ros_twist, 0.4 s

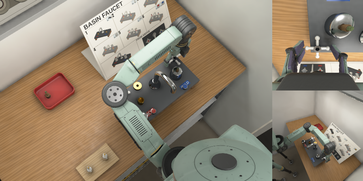R 594 -335 86, 0 0 -100, 0 100 0, 82. Base. Camera 222 269 1328, 27 -28 -92, -64 -77 5

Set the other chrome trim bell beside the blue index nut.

twist: {linear: {x: -0.001, y: 0.001, z: 0.024}, angular: {x: 0.00, y: 0.00, z: 0.00}}
gripper: {position: 0.082}
cmd_vel: {linear: {x: 0.000, y: 0.000}, angular: {z: 0.000}}
